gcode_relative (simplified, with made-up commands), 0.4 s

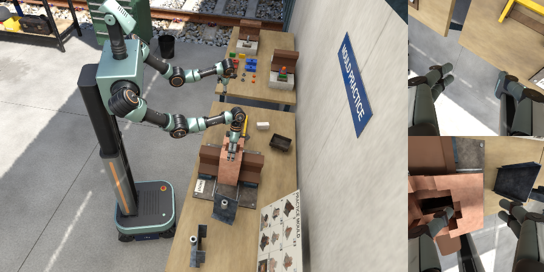R 580 -204 268, -12 -33 -94, -27 -89 35, 80, tips 0 -49 145, 12 48 147, -12 48 147. L 608 342 308, -4 34 -94, 11 -93 -35, 80, tips 0 49 146, 12 -48 147, -12 -48 147. Base. Camera 290 -1171 1469, 9 68 -73, 99 -11 2

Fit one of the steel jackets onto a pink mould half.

T1 G91 G1 X-0.2 Y-0.5 Z4.7 A0.0 B0.0 C0.0 S80.5
T2 G91 G1 X0.0 Y0.0 Z0.0 A0.0 B0.0 C0.0 S80.6
